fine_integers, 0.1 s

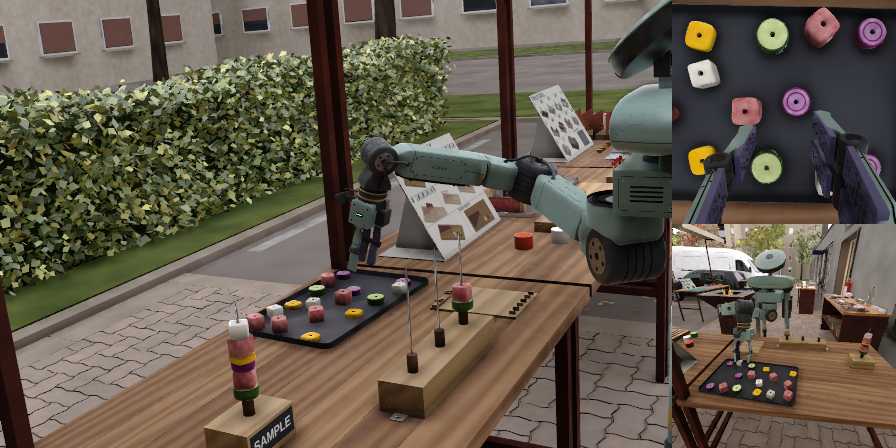R 800 -14 916, 29 -1 -96, -4 -100 0, 48. Base. Camera -79 1475 1437, 52 -82 -24, -86 -51 -9
80030,-1412,91612,31016,-676,4525,4805,0,0,0

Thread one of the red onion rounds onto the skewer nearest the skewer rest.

82613,-2930,90194,30958,-736,4645,4805,-12,6,0
